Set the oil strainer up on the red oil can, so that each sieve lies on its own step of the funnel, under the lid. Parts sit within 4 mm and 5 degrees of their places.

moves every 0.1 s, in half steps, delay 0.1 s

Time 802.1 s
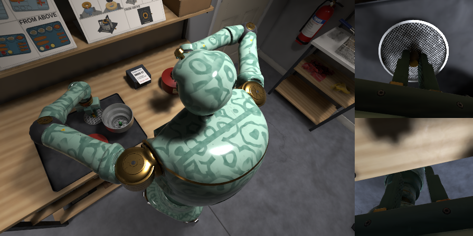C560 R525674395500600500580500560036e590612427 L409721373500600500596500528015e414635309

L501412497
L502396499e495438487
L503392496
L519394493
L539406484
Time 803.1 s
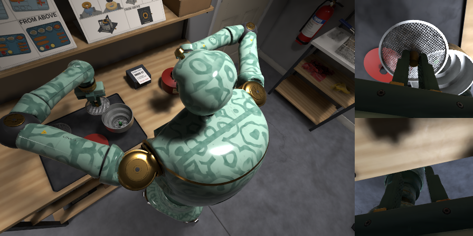C560 R526674394500600500580500560036e590612427 L427684366500600501596500528015e412612298

L591508467
L570506475
L545506483
L522504491
L507500496498500501500
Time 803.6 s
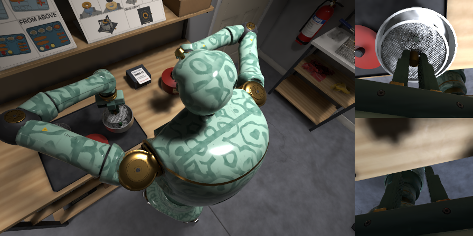C560 R526674394500600500580500560036e590612427 L447686359500600501596500528015e413610300

hold
L502498499
L502502499
L500516500
L500532500
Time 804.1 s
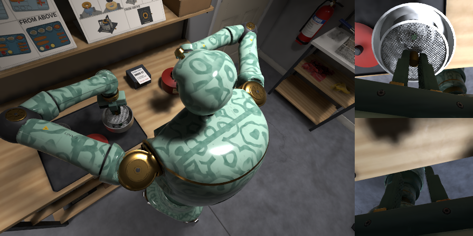C560 R526674394500600500580500560036e590612427 L448686359500600500596500528015e413609301

L500546500
L500552500502500499500
L500546500
L500536500
L500534500
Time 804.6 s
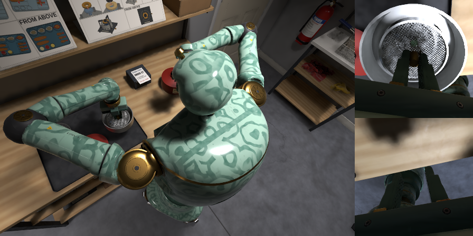C560 R525674394500600500580500560036e590612427 L448698359500600500596500528015e412617303

L502536499
L501532497
L499522498
L500510500
hold
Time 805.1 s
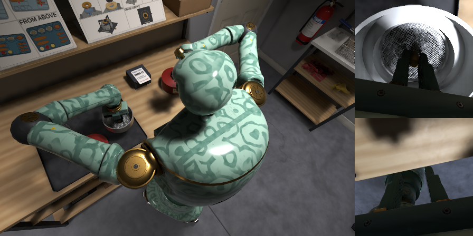C560 R525674394500600500580500560036e590612427 L448706359500600500596500528015e412622304

L502500499
hold
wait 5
L502500499500500500515
hold
hold
